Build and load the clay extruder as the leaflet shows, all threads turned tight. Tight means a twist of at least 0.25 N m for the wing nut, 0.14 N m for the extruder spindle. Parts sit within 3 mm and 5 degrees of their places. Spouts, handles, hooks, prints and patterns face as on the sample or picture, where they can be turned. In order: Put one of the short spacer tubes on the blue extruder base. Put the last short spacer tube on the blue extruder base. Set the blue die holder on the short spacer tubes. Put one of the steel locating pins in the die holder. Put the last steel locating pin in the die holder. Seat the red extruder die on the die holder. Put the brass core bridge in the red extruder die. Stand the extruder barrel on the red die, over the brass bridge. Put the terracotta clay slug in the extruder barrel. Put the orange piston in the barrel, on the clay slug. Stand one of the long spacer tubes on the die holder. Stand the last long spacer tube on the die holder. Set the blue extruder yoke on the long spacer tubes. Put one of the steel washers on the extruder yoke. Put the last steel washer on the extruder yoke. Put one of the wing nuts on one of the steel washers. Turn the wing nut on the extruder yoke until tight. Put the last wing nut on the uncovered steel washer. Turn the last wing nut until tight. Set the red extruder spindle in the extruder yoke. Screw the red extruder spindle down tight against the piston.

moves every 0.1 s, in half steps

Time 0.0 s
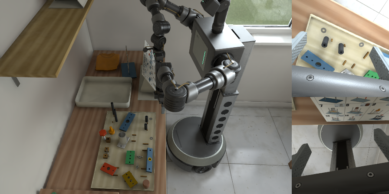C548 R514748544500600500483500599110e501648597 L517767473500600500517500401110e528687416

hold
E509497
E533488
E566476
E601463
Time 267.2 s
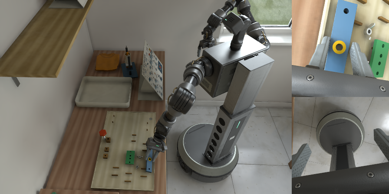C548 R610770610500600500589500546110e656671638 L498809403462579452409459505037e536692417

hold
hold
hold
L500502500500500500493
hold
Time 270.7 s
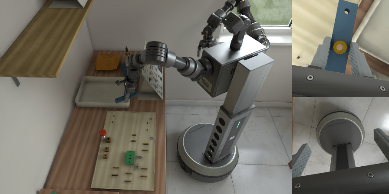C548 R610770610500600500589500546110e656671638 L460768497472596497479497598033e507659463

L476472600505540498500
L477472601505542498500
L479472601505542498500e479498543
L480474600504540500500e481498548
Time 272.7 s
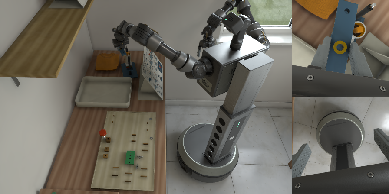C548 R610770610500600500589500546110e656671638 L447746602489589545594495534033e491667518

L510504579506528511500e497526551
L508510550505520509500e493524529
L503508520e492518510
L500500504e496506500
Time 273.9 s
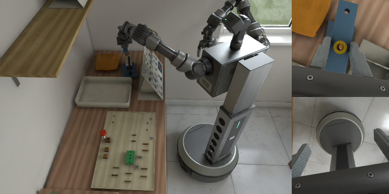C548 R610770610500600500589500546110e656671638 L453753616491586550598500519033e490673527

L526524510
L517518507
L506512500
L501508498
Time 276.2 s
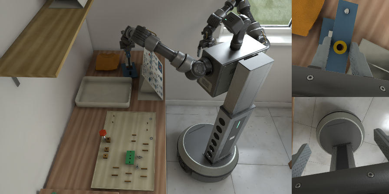C548 R610770610500600500589500546110e656671638 L456763617491586550598500519033e488677529

L500504500
hold
hold
hold
L500498500500500500510
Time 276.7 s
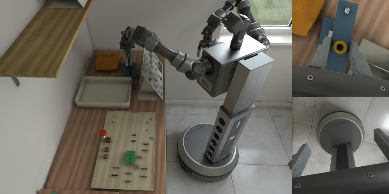C548 R610770610500600500589500546110e656671638 L456764617491586550598500518033e488678529

L500498500500500500509
hold
hold
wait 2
L504488491
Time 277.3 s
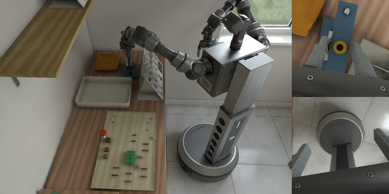C548 R610770610500600500589500546110e656671638 L456764617491586550598500518042e488678529

L504472480
L504456458499496497500
L502448436498492495500
L501454410495488491500
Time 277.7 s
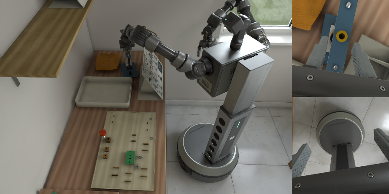C548 R610770610500600500589500546110e656671638 L457756610491587549598498521042e489672521

L498466392494484489500
L497484383492480488500
L498496381492478488500
L502508380492478488500
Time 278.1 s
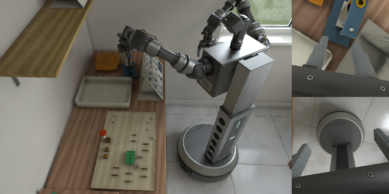C548 R610770610500600500589500546110e656671638 L456752587491589544594492534042e489668502

L507516380492478488500
L509522379490478487500
L511526380490478487500
L514528379490478487500
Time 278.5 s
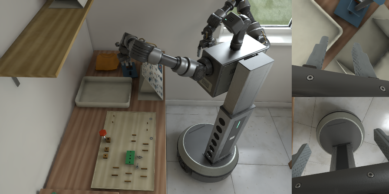C548 R610770610500600500589500546110e656671638 L458756564493592538587487548042e489671483

L517532382491478490500
L520534383491478490500
L523538382489478489500
L525538383488478491500
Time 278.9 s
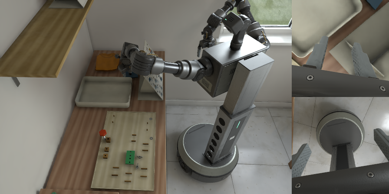C548 R610770610500600500589500546110e656671638 L462762541494594532578484561042e492678464

L526538386488478491500
L530540387490476492500
L531540390490476492500
L533542388490476492500
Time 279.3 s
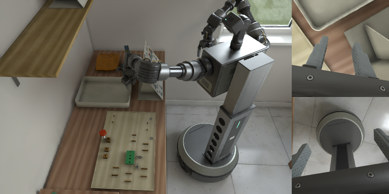C548 R610770610500600500589500546110e656671638 L467770518495597526566484573042e500678451

L534540391490478492500
L539542391490478494500
L541544391490478494500
L542544394490476494500
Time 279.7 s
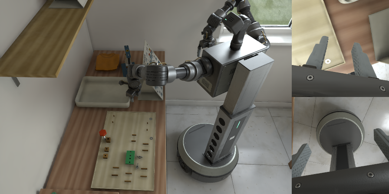C548 R610770610500600500589500546110e656671638 L475779497496598519553486584042e509676442

L543544397490476494500
L545544397490476494500
L548546396490476494500
L548546401491478496500
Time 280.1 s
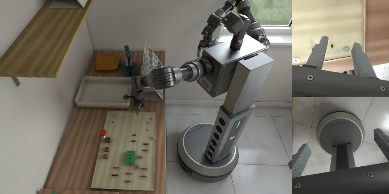C548 R610770610500600500589500546110e656671638 L482787479498599513540489591042e516675436

L550548401491478496500
L552550402491476496500
L551550404491476496500
L551552410490478498500
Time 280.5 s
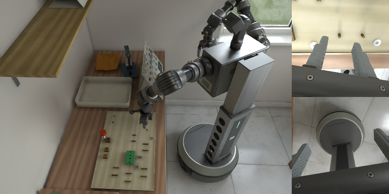C548 R610770610500600500589500546110e656671638 L494798456499600506522495597042e522677430

L549552418490480498500e523530470
L539546440492484499500e513530477
L525536463494488498500e504526484
L510520485e498514495
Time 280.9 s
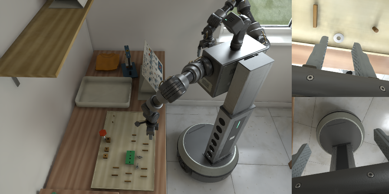C548 R610770610500600500589500546110e656671638 L502807444500600500511500599042e525683425

Le498504499
hold
hold
hold
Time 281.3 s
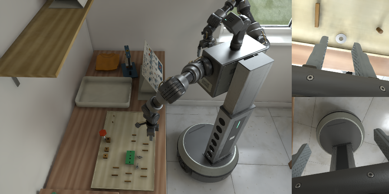C548 R610770610500600500589500546110e656671638 L502808443500600500510500600042e525683425

L499514502500500500493
L499528502
L499532504
L500526500
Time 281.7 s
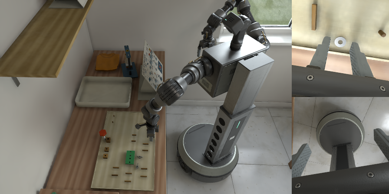C548 R610770610500600500589500546110e656671638 L502812444500600500510500600035e523687425

L500514500
L500500500
hold
hold
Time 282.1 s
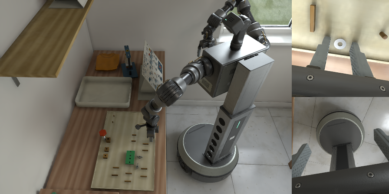C548 R610770610500600500589500546110e656671638 L502813444500600500510500600035e522688425

hold
hold
L503504499
L503508499
hold
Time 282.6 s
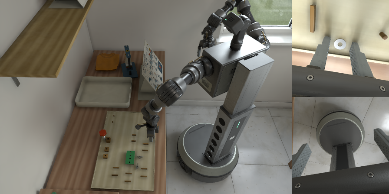C548 R610770610500600500589500546110e656671638 L502813444500600500510500600035e522688425

hold
hold
L500504500
L500502500
L500500500
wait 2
L502500501500500500497
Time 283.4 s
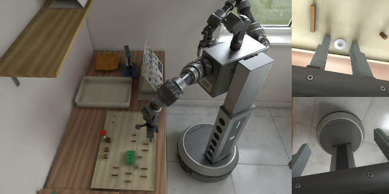C548 R610770610500600500589500546110e656671638 L502813444500600500510500600035e522688425

hold
hold
L501500498500500500497
hold
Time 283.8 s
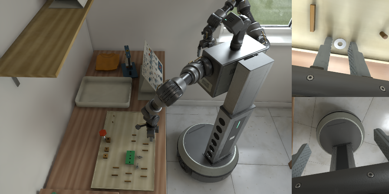C548 R610770610500600500589500546110e656671638 L502813444500600500510500600029e522688425

L500500500500500500497
hold
L500500500500500500497
L500500500
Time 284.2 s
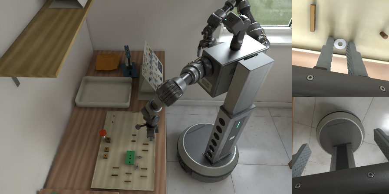C548 R610770610500600500589500546110e656671638 L502813444500600500510500600023e522688425

L500500500500500500497
hold
L500500500500500500497
hold
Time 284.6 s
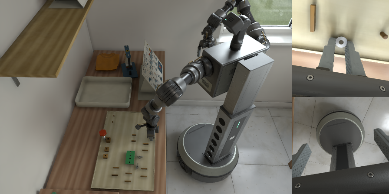C548 R610770610500600500589500546110e656671638 L502813444500600500510500600018e522688425

L500500500500500500497
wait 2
L499486502
L498468506
L493446519
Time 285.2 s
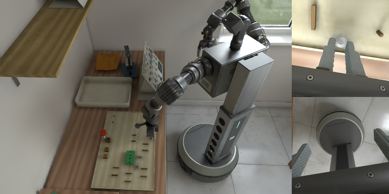C548 R610770610500600500589500546110e656671638 L501810444500600500510500600018e523685425

L484430535
L474422554
L466422568500498500500
L461428577
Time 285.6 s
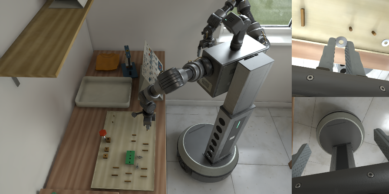C548 R610770610500600500589500546110e656671638 L496794455500600500509500600018e523674431

L459434583
L458438589
L458440591e469478541
L458444591
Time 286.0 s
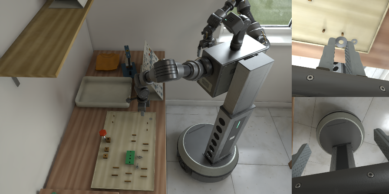C548 R610770610500600500589500546110e656671638 L488782473500600500509500600018e518668440

L455446592502498501500
L452450593
L452450595500498500500
L454452594
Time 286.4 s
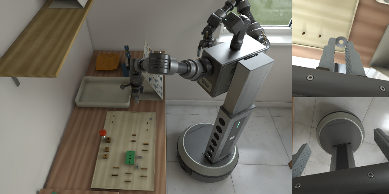C548 R610770610500600500589500546110e656671638 L478771491500600499508501600018e510665450

L454454596
L453456597502498501500
L453458597
L453460597e468486582
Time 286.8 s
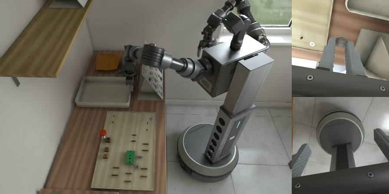C548 R610770610500600500589500546110e656671638 L469763511500600500507500600018e502663463

L453462597
L452462599500498500500
L452464599
L450470599
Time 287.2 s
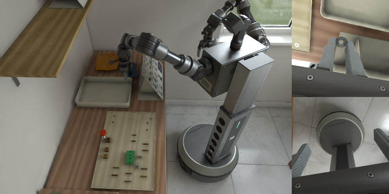C548 R610770610500600500589500546110e656671638 L459755530500600499506501600018e497660483

L450474599
L452480599
L454488594502498501500
L466502568
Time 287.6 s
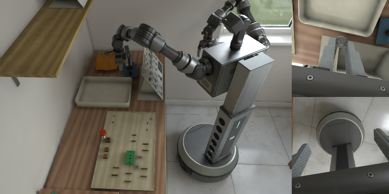C548 R610770610500600500589500546110e656671638 L450752549501600500505500600018e494660504

L479510541
L492510516
hold
hold
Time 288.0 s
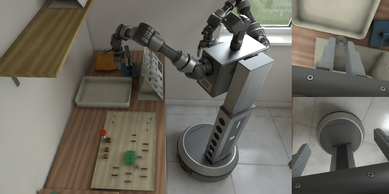C548 R610770610500600500589500546110e656671638 L448754553500600500505500600018e493663510

hold
L500500500
B503500495
B512500482
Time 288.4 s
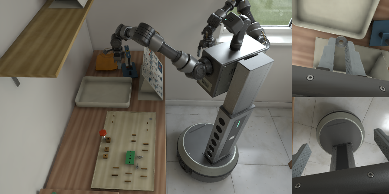C548 R610770610500600500589500546110e656671638 L448754554500600500505500600018e493663510

L501500503 B523499463
L499502513 B533498444
R502504511 B540497433
R505504510 B542497432
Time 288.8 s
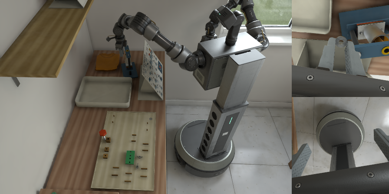C548 R619770627500600500595500532110e667671646 L450754597500600500520500598018e488663540

B539497438
B530498450
B520499467
R499496492 L499498490
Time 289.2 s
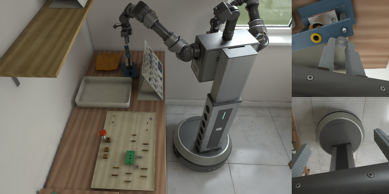C548 R629770639500600500598500520110e681671652 L457754630500600499533500595018e488663574

R497496494 L497498490
hold
hold
hold
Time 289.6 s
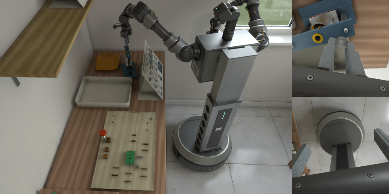C548 R628770637500600500598500520110e681671652 L456754628500600500532500595018e488663574

hold
hold
hold
L500506496
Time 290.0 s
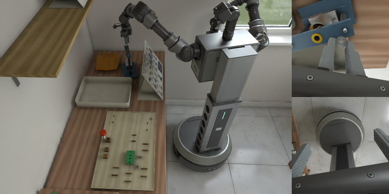C548 R628770638500600500598500520110e681671652 L456754628500600500532500595018e488663574

L502514498
L502520500
L502518500500498500500
L502512498
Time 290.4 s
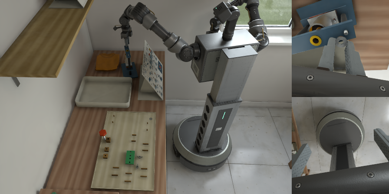C548 R628770638500600500598500520110e680671652 L457757628500600500532500595018e487664574

hold
hold
L500498500
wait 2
L495502506
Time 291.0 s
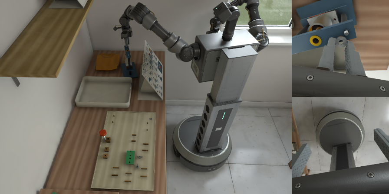C548 R628770638500600500598500520110e681671652 L457758628500600500531500595018e486664574

L493506509
L491510513
L491510513
L493508507
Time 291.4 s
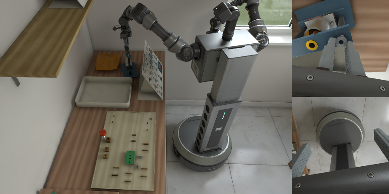C548 R628770638500600500598500520110e681671652 L455759630500600500531500595018e486666577

L498508502
L500508500
L502510500
L502510500
